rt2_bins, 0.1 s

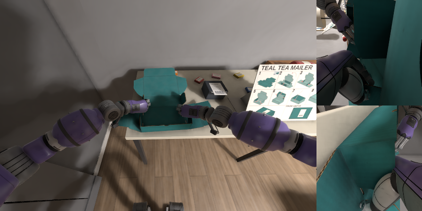R 548 -158 23, 74 -4 -67, 6 100 0, 33, tips 15 23 124, 21 71 126, 4 71 125, -13 71 122. L 570 88 47, 80 -4 -60, 5 100 -1, 4, tips 2 -39 122, 20 -58 125, 4 -58 126, -13 -59 124. Base. Head 0 50. Camera 166 0 520, 64 0 -77, 0 -100 0

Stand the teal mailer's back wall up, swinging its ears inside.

0 128 128 128 128 128 128 168 128 128 128 128 128 128 128 128 128 128 128 128 128 128 128 128 128 128 218 130 128 128 129 128 128 128 128 128 128 128 127 128 128 128 128 128
